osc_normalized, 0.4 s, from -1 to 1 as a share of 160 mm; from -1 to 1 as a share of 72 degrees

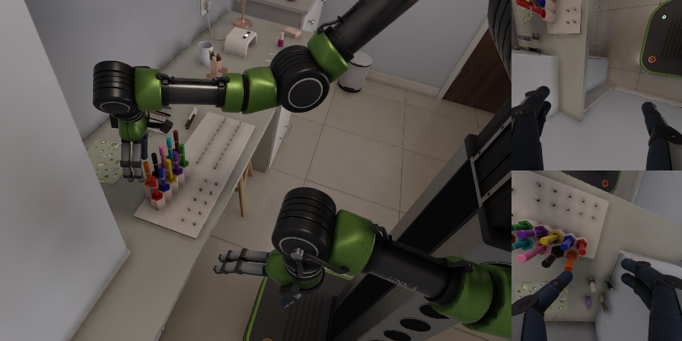R 597 42 196, -6 18 -98, -34 92 19, 69, tips 0 -44 146, 12 43 147, -12 43 147. L 246 222 206, 47 0 -88, -88 0 -47, 126, tips 0 75 145, 12 -74 147, -12 -74 147. Base. Camera 230 463 785, 13 -65 -75, -95 -31 11

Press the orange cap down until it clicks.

[-0.008, 0.002, -0.132, 0.000, 0.000, 0.000, -0.11, 0.000, 0.000, 0.000, 0.000, 0.000, 0.000, 0.000, 0.000, 0.000, 0.000, 0.000, 0.000, 0.000, 0.000, 0.000, -1.00, 0.000, 0.000, 0.000, 0.000, 0.000, 0.000, 0.000, 0.000, 0.000, 0.000, 0.000, 0.000]
